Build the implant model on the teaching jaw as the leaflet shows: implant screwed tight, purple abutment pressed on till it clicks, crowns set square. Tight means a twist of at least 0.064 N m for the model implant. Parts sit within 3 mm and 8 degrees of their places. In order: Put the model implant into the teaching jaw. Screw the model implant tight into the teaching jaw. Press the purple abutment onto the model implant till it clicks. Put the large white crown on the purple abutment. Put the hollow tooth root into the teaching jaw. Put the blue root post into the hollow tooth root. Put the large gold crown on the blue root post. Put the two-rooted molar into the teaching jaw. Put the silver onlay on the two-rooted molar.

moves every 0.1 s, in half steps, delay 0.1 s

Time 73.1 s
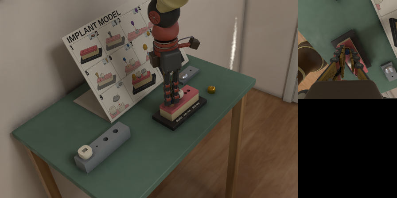C540 R499667448500600500469500595012e554518406

hold
R503500500500500500508
hold
hold
hold
hold
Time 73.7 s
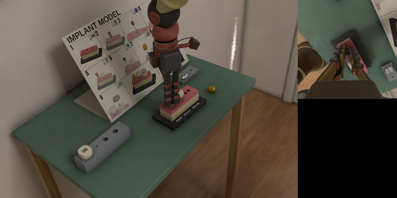C540 R499668448500600500469500595014e554518406

hold
R504488498
R504468498
R508448506503494500516
R519438514508486499500
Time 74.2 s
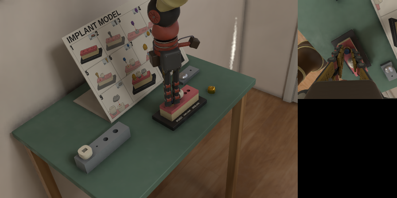C540 R499665448500600500469500595020e554516405

R534452522514478498500
R540478527518472496500
R545502530520470492500
R541508532520470492500
R541508532520470490500
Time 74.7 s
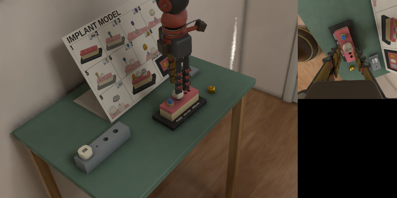C540 R506657454501599513450490586036e558507403

R544508532521470488500
R544508532519470487500
R545506530519472484500
R544508532519472484500
R544508532519472481500
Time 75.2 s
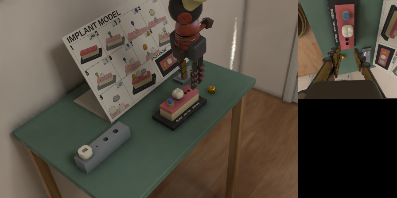C540 R517660462506595530428483567036e561508403

R544508532519472481500
R542508531518474479500
R542508531516474477500
R541510532516476477500
R539520528515478476500
